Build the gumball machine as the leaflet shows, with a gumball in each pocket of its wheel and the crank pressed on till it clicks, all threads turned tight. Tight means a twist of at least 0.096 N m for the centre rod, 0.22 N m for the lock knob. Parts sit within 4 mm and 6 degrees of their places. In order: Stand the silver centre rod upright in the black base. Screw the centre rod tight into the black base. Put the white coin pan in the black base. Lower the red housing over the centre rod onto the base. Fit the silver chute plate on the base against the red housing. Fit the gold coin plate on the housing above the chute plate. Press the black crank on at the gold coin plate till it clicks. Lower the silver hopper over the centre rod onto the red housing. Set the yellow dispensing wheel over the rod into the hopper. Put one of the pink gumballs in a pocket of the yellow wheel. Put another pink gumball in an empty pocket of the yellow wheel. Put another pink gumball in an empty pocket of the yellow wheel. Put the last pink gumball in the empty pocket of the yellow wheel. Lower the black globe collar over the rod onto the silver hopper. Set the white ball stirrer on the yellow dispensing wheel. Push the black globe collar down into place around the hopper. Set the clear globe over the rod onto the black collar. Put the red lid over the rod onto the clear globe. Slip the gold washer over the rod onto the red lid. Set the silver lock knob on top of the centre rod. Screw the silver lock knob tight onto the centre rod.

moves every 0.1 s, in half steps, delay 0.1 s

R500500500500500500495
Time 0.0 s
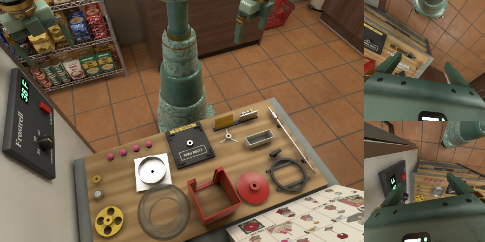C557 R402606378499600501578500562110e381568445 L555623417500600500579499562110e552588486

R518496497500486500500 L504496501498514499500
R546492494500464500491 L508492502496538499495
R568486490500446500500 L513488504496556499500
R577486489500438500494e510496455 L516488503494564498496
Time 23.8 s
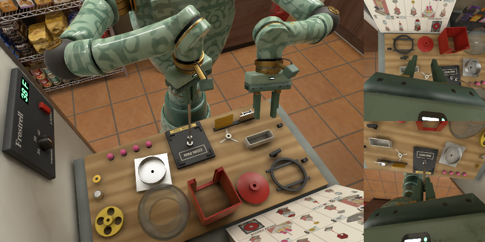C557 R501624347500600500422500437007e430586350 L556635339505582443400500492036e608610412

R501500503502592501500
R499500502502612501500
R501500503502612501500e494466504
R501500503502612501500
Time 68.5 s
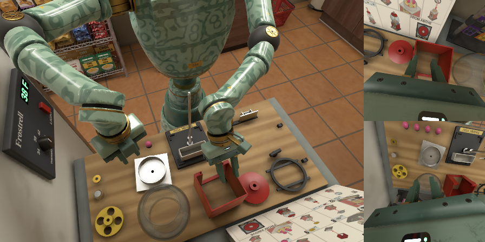C557 R461637310500600500576500565026e407575359 L530661303522583449408500462033e558611392

L528492530500498500500
L531496533
L523502526500498500500
L510504516
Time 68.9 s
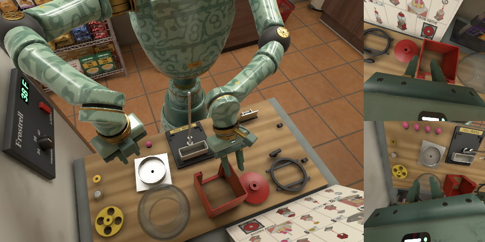C557 R461637311500600500576500565026e407575359 L535660309522583448408500461033e568613393

hold
L499500502
hold
hold
hold
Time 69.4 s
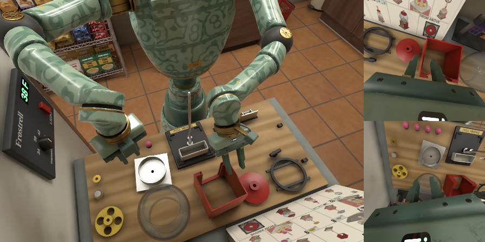C557 R461637311500600500576500565026e407575359 L536661309522583449408500461033e569613394

hold
L504518493
L509538486502498501500
L509548484
L507542485500500500500
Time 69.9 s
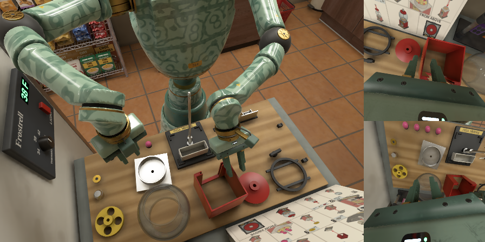C557 R461637311500600500576500565026e407575359 L537666307523583450408501460033e566615394

L506536489
L505524491
L503512497
L500504500
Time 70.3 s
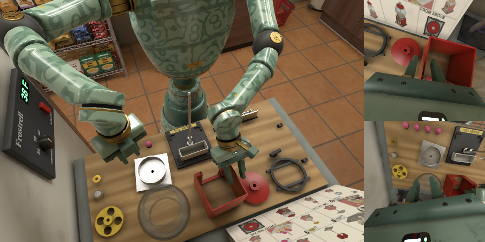C557 R461637311500600500576500565026e407575359 L538673305523583450408501460033e563617394

hold
L500498500500500500467
hold
hold
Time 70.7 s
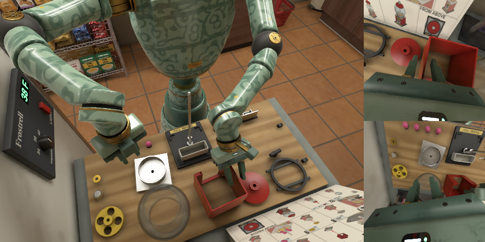C557 R461637311500600500576500565026e407575359 L538673305523583450408501460012e562617394

hold
hold
hold
L499470502
L499438504
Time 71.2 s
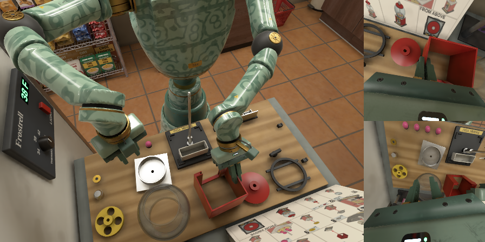C557 R461637310500600500576500565026e407575359 L538673305523583450408501460004e563616394

L495404509
L494384517e536452493
L490372524497502501500e535446490
L487370527e530444493
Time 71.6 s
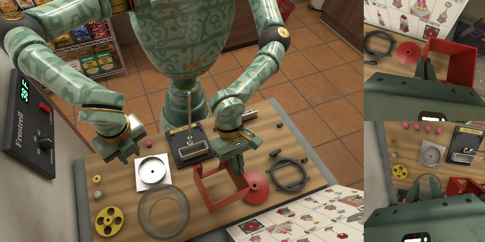C557 R461637310500600500576500565026e407575359 L537650308523583450408501461004e569608392

L486372529497502501500e520444492
L484370529e513438494
L484372531499502502500
L483372532
